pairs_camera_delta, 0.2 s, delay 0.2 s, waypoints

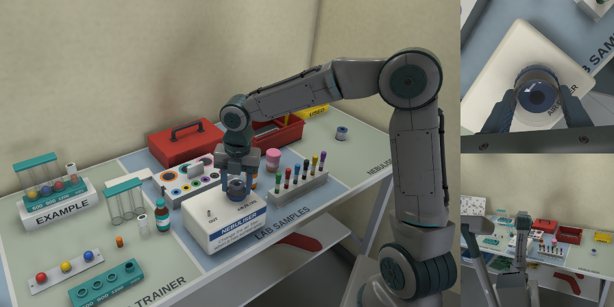R 16 90 933, -1 82 57, 98 12 -15, 52. Camera 736, 1 -82 -57

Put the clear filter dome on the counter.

position x=+2 y=-2 z=-2 rotation rx=+0.3 ry=-13.8 rz=-9.1 grip=-11
